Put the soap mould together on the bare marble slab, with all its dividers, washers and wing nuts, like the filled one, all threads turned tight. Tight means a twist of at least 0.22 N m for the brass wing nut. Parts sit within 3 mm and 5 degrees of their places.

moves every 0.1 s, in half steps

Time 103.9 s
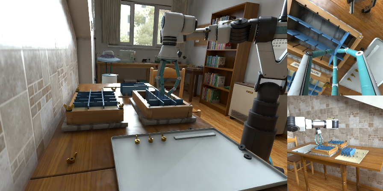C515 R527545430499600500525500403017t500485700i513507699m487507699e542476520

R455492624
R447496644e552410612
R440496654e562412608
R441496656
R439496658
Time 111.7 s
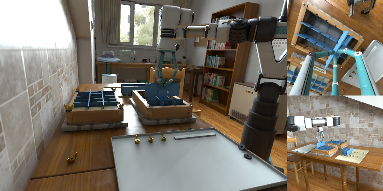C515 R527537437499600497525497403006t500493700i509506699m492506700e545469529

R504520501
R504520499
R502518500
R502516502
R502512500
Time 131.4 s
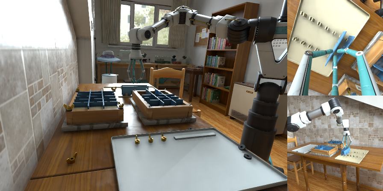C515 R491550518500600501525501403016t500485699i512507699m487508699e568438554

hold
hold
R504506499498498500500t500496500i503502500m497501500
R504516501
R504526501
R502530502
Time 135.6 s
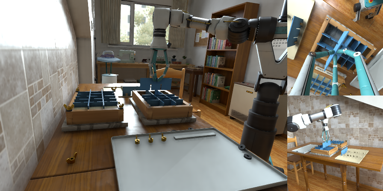C515 R521535458500600500526500403006t500493700i509505701m491506701e556446543

hold
hold
hold
R502504502496502499500
R501510504493504497500
R501518506
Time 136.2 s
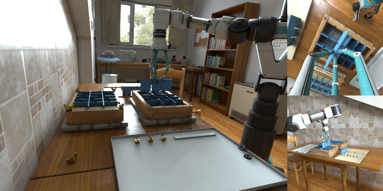C515 R521536457500600498525498403006t500493700i509505701m491506701e556446543

R501520504
R502520502
R502520500
R502520502
R502518502
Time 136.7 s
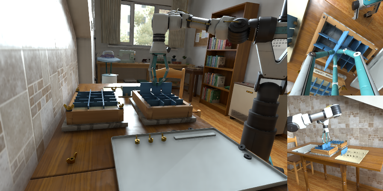C515 R521540458501600497524496403006t500493700i509505701m491506701e556446543

hold
R504504499
hold
hold
hold
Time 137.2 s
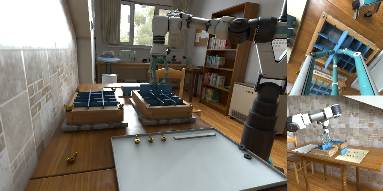C515 R521542458501600496524496403006t500493700i509505701m491506701e556447543

R502502502500498500500
R501508504500498498500
R501512504
R500512502
R502514502
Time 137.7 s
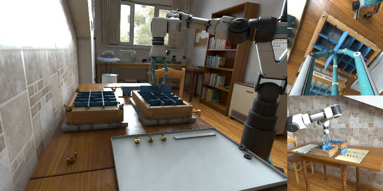C515 R521544458502600496525496403006t500493700i509506701m491506701e555447543

R504514499
R504510499
hold
R502500502
hold
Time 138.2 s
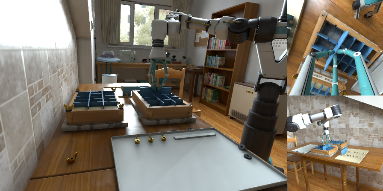C515 R521546458502600496525496403006t500493700i509506701m491506701e555448542

hold
hold
R504512499500500502500
R504526499503500504500
R504534499
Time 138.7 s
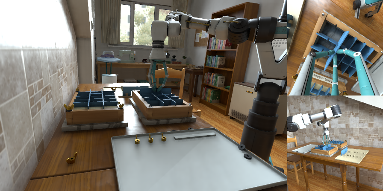C515 R521548458502600497525496403006t500493700i509506701m491506701e554448542

R504530499
R502520500
R502510502500500502500
R502504502
hold
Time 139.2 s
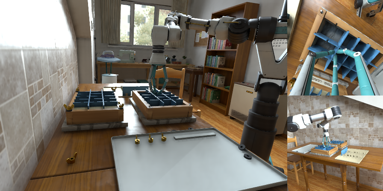C515 R521553458500600498525498403006t500493700i509506701m491506701e553450541

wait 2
Rt500500499i500500499m500500499
Rt500499500i500500501m500500501
Ri501500500m499500500
Rt500499500i502500500m499500500
Rt500498500m498500499
Rt500497500i503501500m497501500
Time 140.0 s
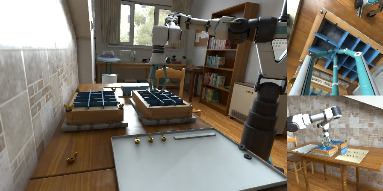C515 R521553458500600498525498403011t500490700i510507701m489508700e553450541

Rt500493500i506502500m493503500
Ri506502499m494502499
Rt500497499i503501499
Ri503500499m495501500
hold
Rm495500501
R504498497i503500501m494500501
R503498495
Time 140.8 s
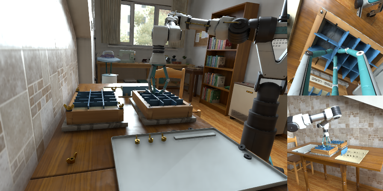C515 R521553458500600498525498403018t500485699i513508699m487509699e553450541

R503492495
R504482497m494502502
R502468500i503501501
R502452500i500500501
R502450500i498499500
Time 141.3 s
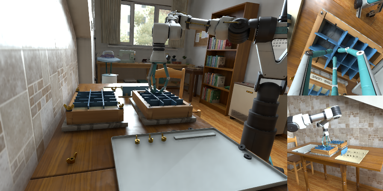C515 R521549457500600498525498403023t500485699i516508700m481509700e554449541

Ri497499500m504499500
Rm506498499
hold
R502496502
hold
R501496504m501500500
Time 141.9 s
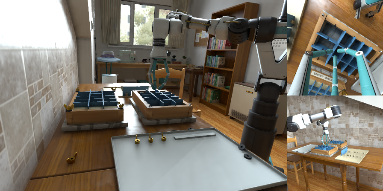C515 R521545457500600498525498403018t500485699i513507700m486508699e555448542

R490494522
R477490548
R458490580
R445492608
R434496624502500502500
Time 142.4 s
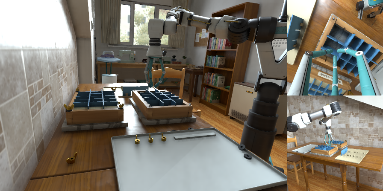C515 R516544468500600498525498403017t500485699i513507700m487508699e559441545

R429496636e539466531
R427496638
R427496640
R429500636502500502500
R434506624
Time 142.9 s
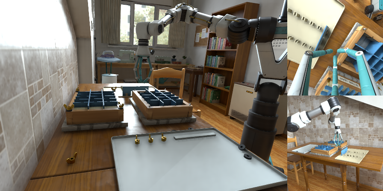C515 R501544496500600498525498403017t500485699i513507700m487508699e567435551

R451522596
R467534566
R485532534
hold
hold
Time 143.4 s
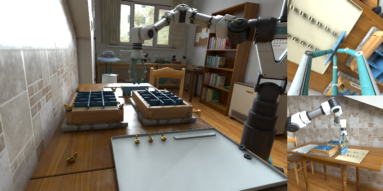C515 R493550509500600499525499403017t500485699i513507700m487508699e567436552

hold
hold
R504508501502500500500t500496500i503502500m497502500
R504518501502498500500
R504528501t500497500
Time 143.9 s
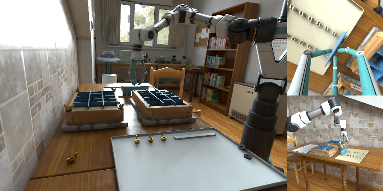C515 R493551510500600500526500403023t500482700i515509700m485509699e566437551

R502530502
R502528502
R502522500
R502514500
hold
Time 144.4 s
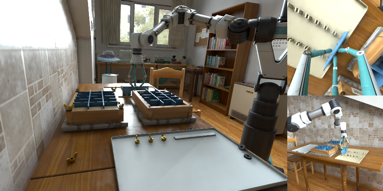C515 R493557509500600500526500404024t500481700i516509700m484509699e564439550

hold
hold
Rt500512500i493496500m506496500
hold
Rt500510500
hold
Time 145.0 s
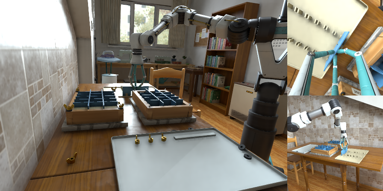C515 R493557510500600500526500404009t500492700i511506700m489506700e564439550

Rt500504499i498498499m503498500
Rt500506498i497497498m504497499
Rt500507498i496496497m505496499
Rt500508497i496496497
Rt500508498i495495498m505495498
Rt500509497i496494498m504494497
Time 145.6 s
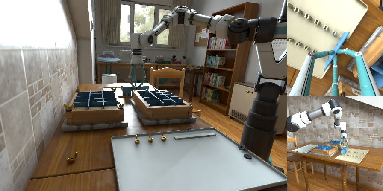C515 R493557510500600500526500404007t500493700i509506699m491506700e564439550

hold
hold
R504466501
R504430499
R505384497
R513360485
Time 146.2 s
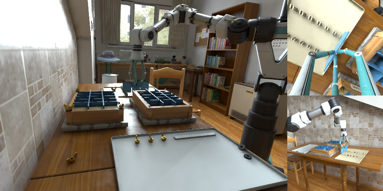C515 R493552510500600500526500403006t500494700i509506699m491506699e567436551

R534376448
R560412408
R581454372
R591480358
R594492355
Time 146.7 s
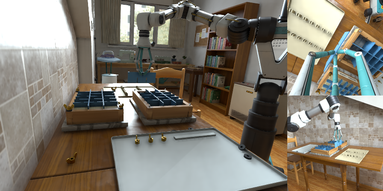C515 R504532491500600501526501404006t500494700i509506699m491506699e569431551

R591500360
R576510384
R557520412
R534518450
R517512476
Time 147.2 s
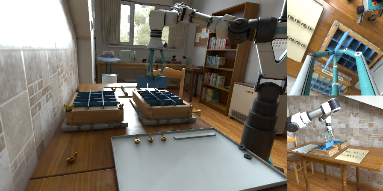C515 R517534470500600501526501403006t500494700i509506699m491506699e562436546

hold
R504498499
hold
hold
R502502502502500500500
R500508502504500499500
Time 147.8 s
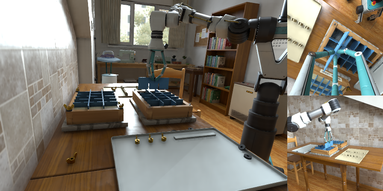C515 R518536468500600501526501404006t500494700i509506699m491506699e561437546

R500516502
R502520502
R504520501
R504520501
R502518500
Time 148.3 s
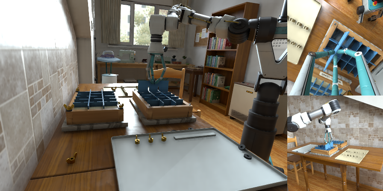C515 R518540468501600502526502404006t500494700i509506699m491506699e560438544

R502518500
hold
hold
hold
hold
R502504502502500502500
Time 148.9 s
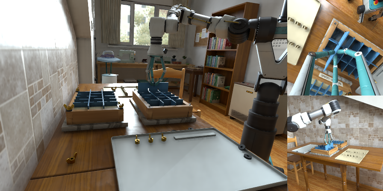C515 R518543468501600502526502404006t500494700i509506699m491506699e559439544

R502510502504500501500
R502514502
R502514502
R502516502
R504516501
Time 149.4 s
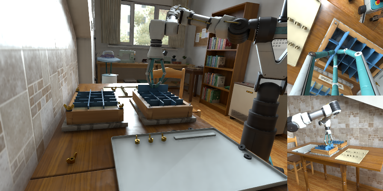C515 R518546469500600504526504404006t500494700i509506699m491506699e558441543

hold
R502504500
hold
hold
R502512500
R504526499502500502500
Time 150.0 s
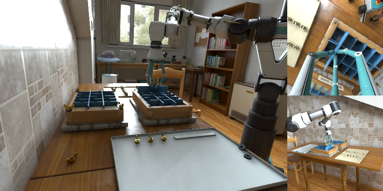C515 R518548469500600504526504404006t500494700i509506699m491506699e557441543

R504534499
R504532499503500504500
R504522499
hold
R502502500
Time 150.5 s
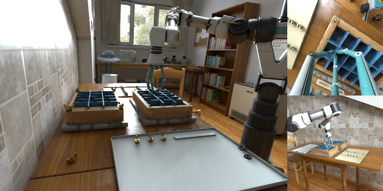C515 R518554469499600506526506404006t500494700i509506699m491506699e555444541

R502500500
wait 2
Rt500500499i500500501m499500500
R502498502t500500501i500500501m500500501
Rt500499500i501500500m499500500
R502496500t500499500i502500499m498501500
R504498497t500498499i503501499m497501499
R503496495t500497500i504501500m496501500
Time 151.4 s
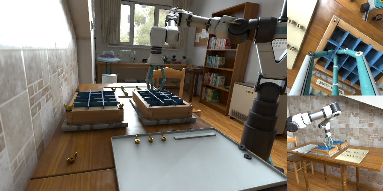C515 R518554468499600506526506404009t500491700i510507699m491507699e555444541

R504486497t500494500i506503501m494502501
R504474497i507503501m492503501
R504458499i507503501m492503501
R504448501i503500501m496501501
R502456502i498499500m501499500
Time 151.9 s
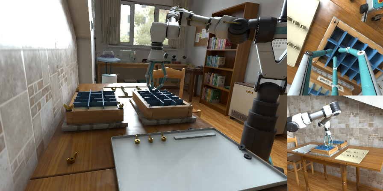C515 R518548468499600506526506404024t500485700i518510700m482510700e556442542

Ri496498500m504498500
Ri496498500m504498500
hold
hold
hold
R513492477t500498500i502501500m498501500
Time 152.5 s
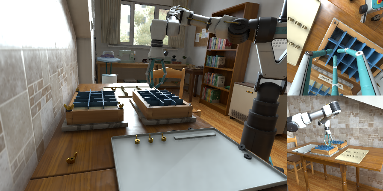C515 R518546468499600506526506404018t500485700i513508700m487508700e557441542

R528488449
R546488410498500498500
R557492384
R568496365498500498500
R572498356496500499500
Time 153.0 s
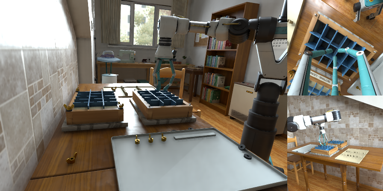C515 R526544451499600505526505404022t500483700i515509700m485509700e549457535

R573498354e452694390
R573496352
R573496352496500501500e478650349
R574496349496500501500e483598344
R577498351496500499500e485544354
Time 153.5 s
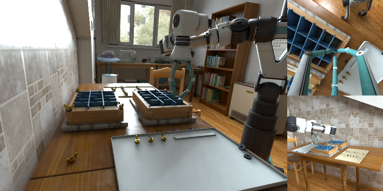C515 R542545417500600502526502403022t500483700i515509700m485509700e541492508

R574504356e487512362
R562536379496500501500e495506391
R546570408e505522425
R528588449
R515584476
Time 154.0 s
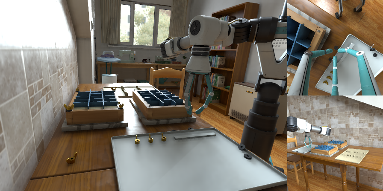C515 R552555396500600501526501403022t500483700i515509700m485509700e540496486

R507556492
hold
hold
hold
hold
R501518504
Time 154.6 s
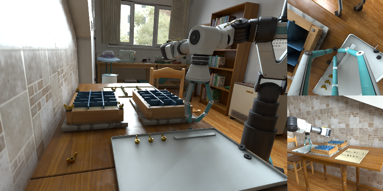C515 R552561396500600500526500403022t500483700i515509700m485509700e541499486

R501538506
R501546506
R501538504
R502528502
R502522502
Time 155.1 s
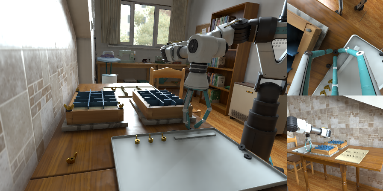C515 R551568396500600500526500403022t500483700i515509700m485509700e542501488

hold
hold
R502500500
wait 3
R502500500
hold
Rt500499500
hold
Ri499501500m500501500
hold
Rt500500499
hold
Rt500505500i495498500m504498500
